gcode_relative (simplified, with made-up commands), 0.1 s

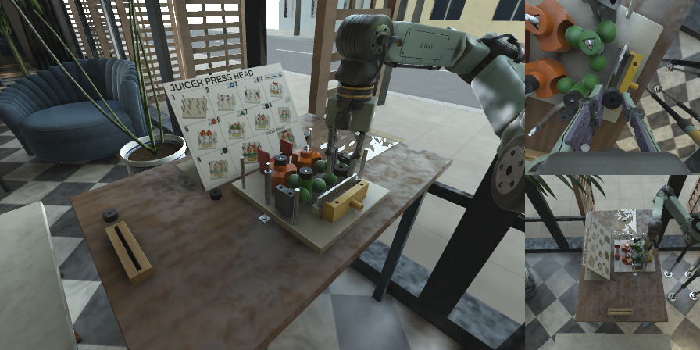R 524 32 133, -1 0 -100, -93 -36 0, 29. Base. Camera 273 478 422, 64 -55 -54, -66 -75 -1

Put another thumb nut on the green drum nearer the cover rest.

G91 G1 X8.4 Y-9.2 Z2.1 A0.2 B-0.1 C5.3 S20.0
